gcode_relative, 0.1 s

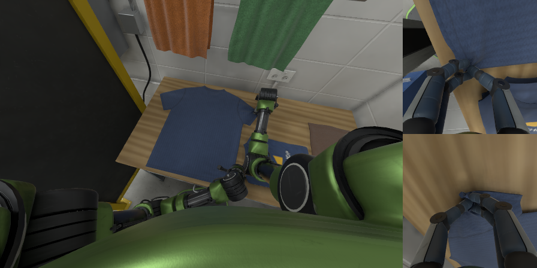R 589 -450 837, 4 -5 -100, -81 59 -6, 0, tips 0 -4 145, 12 8 146, -12 9 146. L 193 -178 830, -1 -2 -100, 79 -61 0, 0, tips 0 3 144, 12 -9 146, -12 1 143. Base. Head -8 62. Camera 96 -10 1550, 46 -6 -88, -14 -99 0

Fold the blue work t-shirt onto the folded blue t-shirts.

T1 G91 G1 X-0.2 Y-0.8 Z-0.9 A0.1 B0.2 C0.0 S0.0
T2 G91 G1 X-0.1 Y-0.3 Z-0.3
